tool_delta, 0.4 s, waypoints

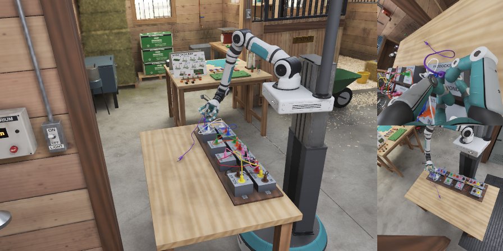R 71 765 1755, -56 54 -63, 48 83 28, 28, tips 0 28 100, 26 -8 108, 16 11 148, -9 16 147, -26 -8 108. Base. Camera 891, -2 42 91, 100 5 0

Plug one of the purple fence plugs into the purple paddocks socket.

R501509506500500500485t500500500i500500500m492499498r508498497l500500500 B500500500
